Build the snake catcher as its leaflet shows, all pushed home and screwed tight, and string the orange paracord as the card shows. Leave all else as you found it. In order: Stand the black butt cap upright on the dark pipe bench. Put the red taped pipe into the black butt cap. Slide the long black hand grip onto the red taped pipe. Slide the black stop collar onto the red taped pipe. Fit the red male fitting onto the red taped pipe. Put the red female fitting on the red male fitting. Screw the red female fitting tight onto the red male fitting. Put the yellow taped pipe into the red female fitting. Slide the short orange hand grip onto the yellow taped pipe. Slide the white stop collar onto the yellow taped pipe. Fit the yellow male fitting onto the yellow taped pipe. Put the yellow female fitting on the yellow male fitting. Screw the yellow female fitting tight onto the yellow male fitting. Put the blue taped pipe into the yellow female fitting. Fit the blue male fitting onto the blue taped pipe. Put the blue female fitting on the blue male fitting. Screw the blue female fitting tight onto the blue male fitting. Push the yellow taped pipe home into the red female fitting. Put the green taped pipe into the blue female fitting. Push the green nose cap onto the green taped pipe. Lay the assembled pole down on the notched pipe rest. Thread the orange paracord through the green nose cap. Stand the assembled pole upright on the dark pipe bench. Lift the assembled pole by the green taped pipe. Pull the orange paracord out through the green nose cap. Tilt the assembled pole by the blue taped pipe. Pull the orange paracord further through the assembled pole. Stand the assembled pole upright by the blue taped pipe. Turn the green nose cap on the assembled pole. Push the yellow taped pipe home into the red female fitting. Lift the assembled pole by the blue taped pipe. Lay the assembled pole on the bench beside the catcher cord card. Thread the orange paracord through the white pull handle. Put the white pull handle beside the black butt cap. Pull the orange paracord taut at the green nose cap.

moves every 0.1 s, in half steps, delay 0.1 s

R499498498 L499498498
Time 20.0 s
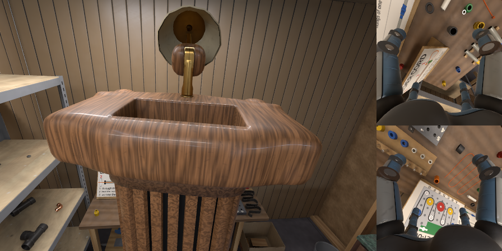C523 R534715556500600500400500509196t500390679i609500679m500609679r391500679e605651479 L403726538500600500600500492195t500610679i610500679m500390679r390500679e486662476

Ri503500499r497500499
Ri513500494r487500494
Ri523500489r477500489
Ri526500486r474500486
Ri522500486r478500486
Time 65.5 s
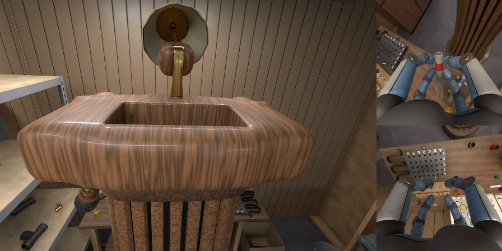C523 R568692514500600500430500571046t500467679i532500679m500532679r468500679e644632444 L479733479560569460470473409030t500524679i525499679m501475679r475501679e383679418

L558482518469472470500
L558486518469472470500
L561490519469472470500
L561496519467472471500
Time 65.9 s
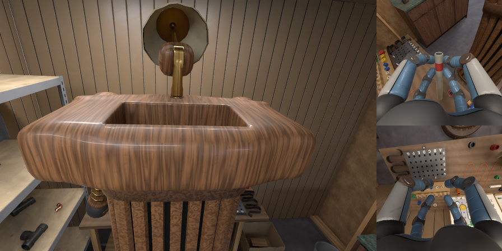C523 R568692514500600500430500571046t500467679i532500679m500532679r468500679e644632444 L494728484581543460481455413030t500524679i525499679m500475679r475501679e397686415

L563500518467472471500
L565504517469472470500
L563508518470472472500
L556512517472476475500
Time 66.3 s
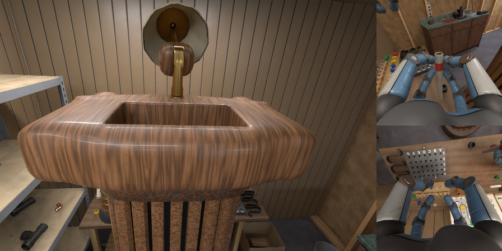C523 R568692514500600500430500571046t500467679i532500679m500532679r468500679e644632444 L509728489595514472486438423030t500524679i525499679m500475679r475501679e413690412

L539520509482482484500
L521524502490490493500
L504514500497496497500
hold
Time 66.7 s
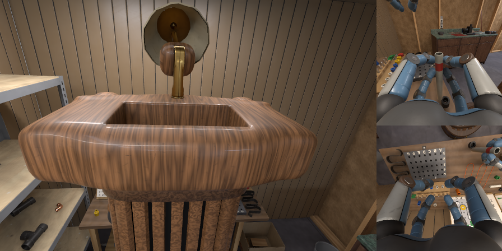C523 R568692514500600500430500571046t500467679i532500679m500532679r468500679e644632444 L517731491598500481487429430030t500524679i525499679m500475679r475501679e424692411

hold
hold
hold
hold
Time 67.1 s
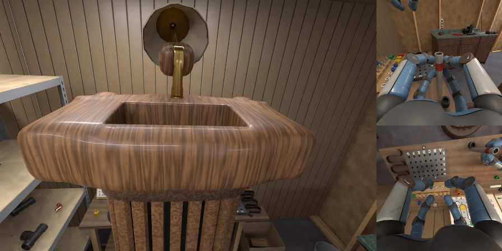C523 R568692514500600500430500571046t500467679i532500679m500532679r468500679e644632444 L517732492598500481487430430030t500524679i525499679m500475679r475501679e424692411

hold
L495496494
hold
hold
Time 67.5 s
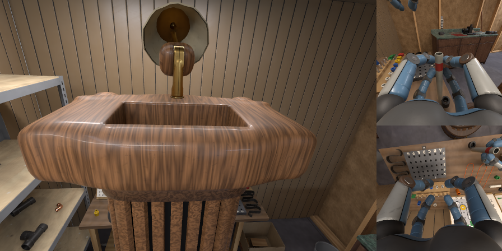C523 R568692514500600500430500571046t500467679i532500679m500532679r468500679e644632444 L516731492598500482487430430030t500524679i525499679m501475679r475501679e424692411

hold
L497500493
L497502488e496500495
L495502485e495500494
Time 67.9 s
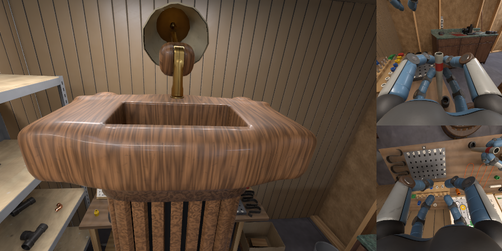C523 R568692514500600500430500571046t500467679i532500679m500532679r468500679e644632444 L516732491598500481487430430030t500524679i525499679m501475679r475501679e425692410

L495502485
L495500485
L496500486502500499500
L496500486t501494497i491505495m497507497r507496497
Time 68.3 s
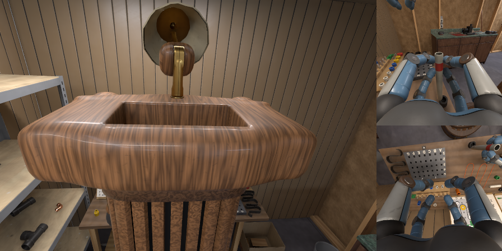C523 R568692514500600500430500571046t500467679i532500679m500532679r468500679e644632444 L516733489598500482487430430030t500524679i525499679m500475679r475501679e423692409

L497502484
L495502485
L495502485
L496502486
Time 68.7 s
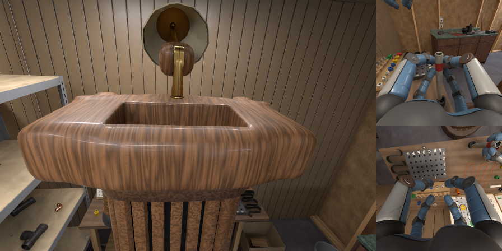C523 R568692514500600500430500571046t500467679i532500679m500532679r468500679e644632444 L516734486598500482487430430030t500524679i525499678m501475679r475500679e418691408

L496502486
L498504490e493500503
L498508495e499500507
L498510496e506500508
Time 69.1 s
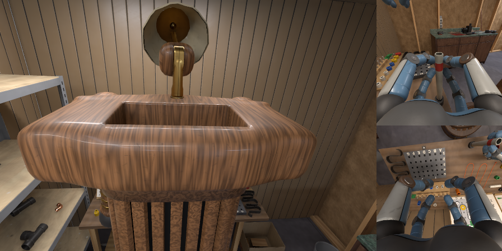C523 R568692514500600500430500571046t500467679i532500679m500532679r468500679e644632444 L515735485598500482487430430030t500524679i525499678m501475679r475500679e415691408

L499510498e508500508
L498510496e511502504
L497508497e512502503
L497508497
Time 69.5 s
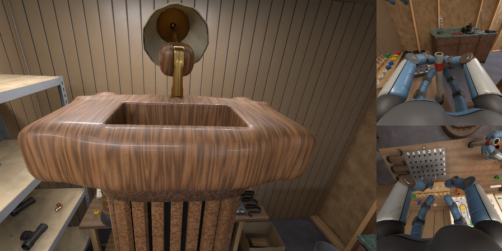C523 R568692514500600500430500571046t500467679i532500679m500532679r468500679e644632444 L515738485598500482487430430030t500524679i525499678m501475679r475500679e416691409

L498510496
L498510496
L498508496
L498506496
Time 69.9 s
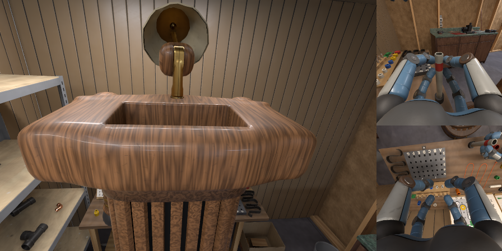C523 R568692514500600500430500571046t500467679i532500679m500532679r468500679e644632444 L515740485598500482487430430030t500524679i525499678m501475679r475500679e419691409

hold
L498500496
hold
Lt501493497i491505496m496507497r507497497
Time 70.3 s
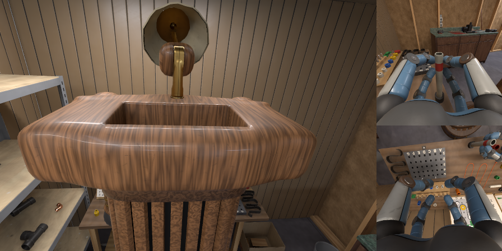C523 R568692514500600500430500571046t500467679i532500679m500532679r468500679e644632444 L515741485598500482487430430030t500524679i525499678m501475679r475500679e420692410

Lt501496498i494504498m497505498r505498498
Lt500499500i499501500m499501500r501500500
Lt500501500i501500500m500499500r499500500
Lt500501500m500499500r499500500
Lt500502499i502500499m500498499r498499499
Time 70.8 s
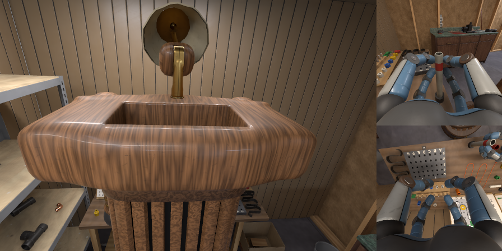C523 R568692514500600500430500571046t500467679i532500679m500532679r468500679e644632444 L516741485598500482487430430032t500525679i527499679m501474679r474501679e420692410

Lt500503499i502501499m500498499r497499499
Lt500508500i507501500m500493500r492499500
Lt500508500i508501500m499493500
Lt500505500i506501500m499495500
L496498495i502500501r498500500
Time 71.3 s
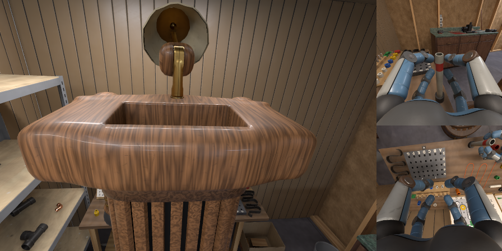C523 R568692514500600500430500571046t500467679i532500679m500532679r468500679e644632444 L516741485598500482487430430045t500533679i532499678m501468679r468500679e420692410

Li500500501
hold
hold
hold
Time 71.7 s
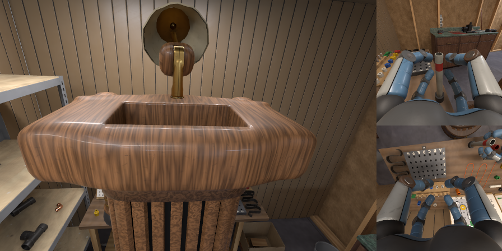C523 R568692514500600500430500571046t500467679i532500679m500532679r468500679e644632444 L515741485598500482487430430049t500534678i535500679m500466678r466500679e420692410

L492498497
L478498499
L458496504
L434496510
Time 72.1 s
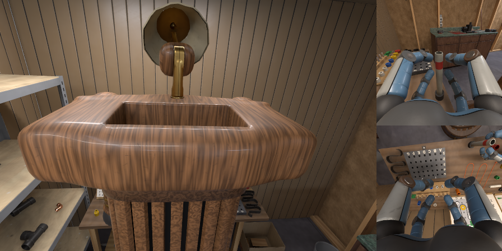C523 R568692514500600500430500571046t500467679i532500679m500532679r468500679e644632444 L512741485598500482487430430049t500534678i535500679m500466678r466500679e419691410

L416496518502500505500
L409494527506502517500
L410490538510504528500
L413488545513506538500
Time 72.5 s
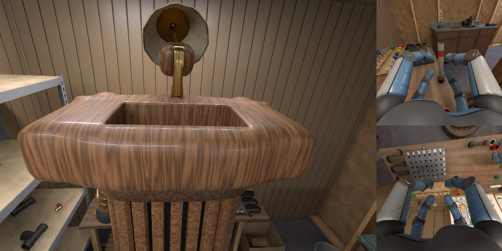C523 R568692514500600500430500571046t500467679i532500679m500532679r468500679e644632444 L492740493597513481495432427049t500534678i534500679m500466678r466500679e406689412

L419488549513506544500
L421486553515506548500e414462543
L423486554515506548500e416456548
L423488554516506545500e426454550
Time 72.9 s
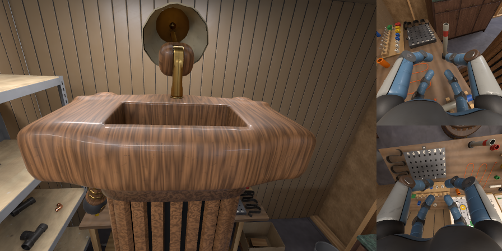C523 R568692514500600500430500571046t500467679i532500679m500532679r468500679e644632444 L476739503587545479511440420049t500534678i534500679m500466678r466500679e392683418

L424488551516504545500e435454551
L424488551515504548500
L424488551515506548500
L424488551517506547500
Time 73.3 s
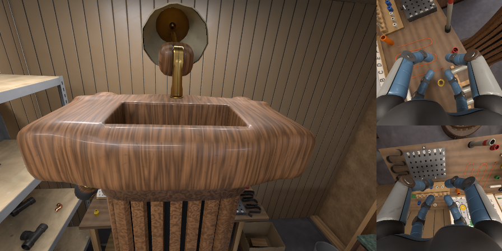C523 R568692514500600500430500571046t500467679i532500679m500532679r468500679e645632444 L458738516564574482526457414049t500534678i534500679m500466678r466500679e377673430

L424490551517506547500
L426490550515506548500e467444563
L427492552515504548500e474444564
L427496552517506547500e483448560
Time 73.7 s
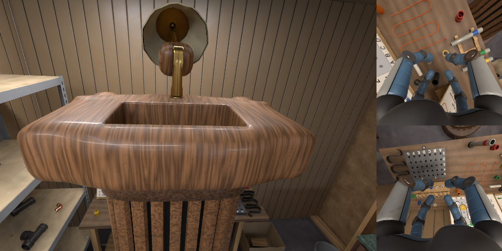C523 R568692514500600500430500571046t500467679i532500679m500532679r468500679e645632443 L439737530528596492534482408049t500534678i534500679m500466678r466500679e367658446

L432506548515506544500e494458555
L446530535512504536500e508476542
L462550523507502525500e517494529
L482550508504502514500e520506515
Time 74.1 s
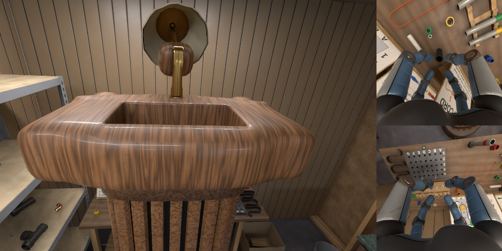C523 R568692514500600500430500571046t500467679i532500679m500532679r468500679e645632443 L427741539504600499534498406049t500534678i534500679m500466678r466500679e366653453

L495538498e515510504
L498520495
hold
hold
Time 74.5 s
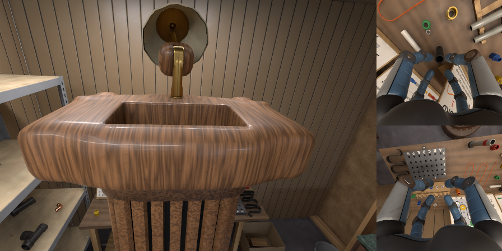C523 R568692514500600500430500571046t500467679i532500679m500532679r468500679e645632443 L425748540500600500533500406049t500534678i534500679m500466678r466500679e369654455

hold
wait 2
L499500498
L500500500
hold
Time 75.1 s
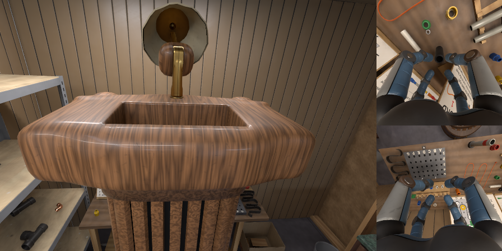C523 R568692514500600500430500571046t500467679i532500679m500532679r468500679e645632443 L425748540500600500533500406049t500534678i534500679m500466678r466500679e369654455

hold
L498506496i498500500r501500500
L498516496t500499500i497500499m500502500r503500499
L498528496t500496499i492500497m500507498r507500497
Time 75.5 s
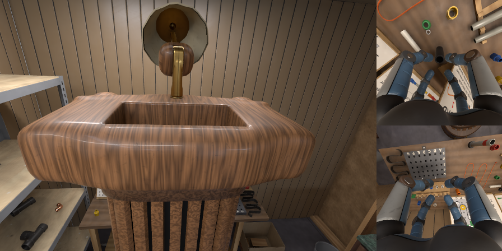C523 R568692514500600500430500571046t500467679i532500679m500532679r468500679e645632443 L425750540500600500533500406049t500534678i534500679m500466678r466500679e369654455

L498536496t500500501i498500500m500501500r501500500
L498540496t500497499i495500498m500504498r504500498
L498538496t500501501i504500502m500497502r497500502
L499530498i503500501m500498501e511504506
